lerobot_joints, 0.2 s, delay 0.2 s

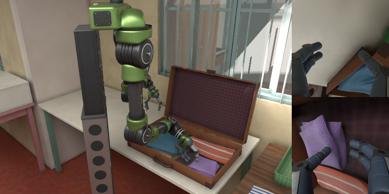R joints -50 -6 83 -65 -92 -74, 398 -94 820, 29 -33 -90, -59 68 -44, 39, tips 0 -29 146, 12 28 146, -12 27 147. L joints 66 -2 97 43 -104 98, 281 487 879, -5 -19 -98, 89 -45 4, 77, tips 0 48 145, 12 -47 147, -12 -46 147. Torso joints 739. Base. Camera -19 -1190 1699, 13 91 -39, 99 -15 -2
{"right_j1.pos": -49.5, "right_j2.pos": -5.7, "right_j3.pos": 82.8, "right_j4.pos": -64.5, "right_j5.pos": -92.4, "right_j6.pos": -74.3, "right_grip.pos": 31, "right_thumb_x.pos": 0.0, "right_thumb_y.pos": -29.0, "right_thumb_z.pos": 145.7, "right_index_x.pos": 11.5, "right_index_y.pos": 27.6, "right_index_z.pos": 146.4, "right_middle_x.pos": -11.5, "right_middle_y.pos": 27.4, "right_middle_z.pos": 146.7, "left_j1.pos": 66.3, "left_j2.pos": -1.8, "left_j3.pos": 96.7, "left_j4.pos": 43.0, "left_j5.pos": -104.1, "left_j6.pos": 97.8, "left_grip.pos": 61, "left_thumb_x.pos": 0.0, "left_thumb_y.pos": 47.8, "left_thumb_z.pos": 145.4, "left_index_x.pos": 11.5, "left_index_y.pos": -46.7, "left_index_z.pos": 146.9, "left_middle_x.pos": -11.5, "left_middle_y.pos": -46.3, "left_middle_z.pos": 146.8, "t1.pos": 738.8, "forward.pos": 0.0, "left.pos": 0.0, "turn_left.pos": 0.0}

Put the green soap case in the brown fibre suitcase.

{"right_j1.pos": -48.2, "right_j2.pos": -7.3, "right_j3.pos": 88.6, "right_j4.pos": -56.7, "right_j5.pos": -91.4, "right_j6.pos": -78.4, "right_grip.pos": 32, "right_thumb_x.pos": 0.0, "right_thumb_y.pos": -29.0, "right_thumb_z.pos": 145.8, "right_index_x.pos": 11.5, "right_index_y.pos": 27.7, "right_index_z.pos": 146.4, "right_middle_x.pos": -11.5, "right_middle_y.pos": 27.7, "right_middle_z.pos": 146.8, "left_j1.pos": 66.3, "left_j2.pos": -1.8, "left_j3.pos": 96.7, "left_j4.pos": 43.0, "left_j5.pos": -104.1, "left_j6.pos": 97.8, "left_grip.pos": 61, "left_thumb_x.pos": 0.0, "left_thumb_y.pos": 47.4, "left_thumb_z.pos": 145.4, "left_index_x.pos": 11.5, "left_index_y.pos": -46.3, "left_index_z.pos": 146.9, "left_middle_x.pos": -11.5, "left_middle_y.pos": -46.3, "left_middle_z.pos": 146.8, "t1.pos": 738.8, "forward.pos": -0.1, "left.pos": 0.1, "turn_left.pos": 0.0}
